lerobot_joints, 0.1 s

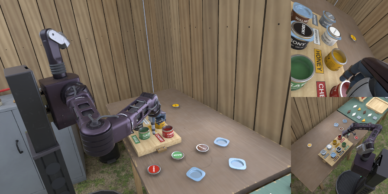R joints 105 107 -107 131 92 -55 -11, 333 -317 915, 0 1 -100, 83 56 0, 48, tips 12 -2 105, 12 80 106, 5 37 62, -9 34 54, -18 33 50. Torso joints 605. Base. Camera -130 -945 1374, 52 77 -36, 79 -59 -12
{"j1.pos": 105.5, "j2.pos": 106.6, "j3.pos": -107.3, "j4.pos": 130.9, "j5.pos": 92.2, "j6.pos": -54.6, "j7.pos": -11.0, "grip.pos": 59, "thumb_x.pos": 12.3, "thumb_y.pos": -1.8, "thumb_z.pos": 104.6, "index_x.pos": 12.3, "index_y.pos": 80.0, "index_z.pos": 105.6, "middle_x.pos": 5.3, "middle_y.pos": 36.8, "middle_z.pos": 62.4, "ring_x.pos": -8.6, "ring_y.pos": 33.9, "ring_z.pos": 54.3, "little_x.pos": -18.0, "little_y.pos": 32.6, "little_z.pos": 49.5, "t1.pos": 605.2, "forward.pos": 0.0, "left.pos": 0.0, "turn_left.pos": 0.0}

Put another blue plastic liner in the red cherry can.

{"j1.pos": 104.4, "j2.pos": 107.3, "j3.pos": -105.8, "j4.pos": 126.5, "j5.pos": 88.0, "j6.pos": -54.1, "j7.pos": -4.5, "grip.pos": 58, "thumb_x.pos": 12.2, "thumb_y.pos": -1.7, "thumb_z.pos": 104.7, "index_x.pos": 12.4, "index_y.pos": 79.9, "index_z.pos": 105.6, "middle_x.pos": 5.3, "middle_y.pos": 36.9, "middle_z.pos": 62.0, "ring_x.pos": -8.7, "ring_y.pos": 33.9, "ring_z.pos": 55.5, "little_x.pos": -17.6, "little_y.pos": 32.7, "little_z.pos": 49.2, "t1.pos": 605.1, "forward.pos": 0.0, "left.pos": 0.1, "turn_left.pos": 0.0}
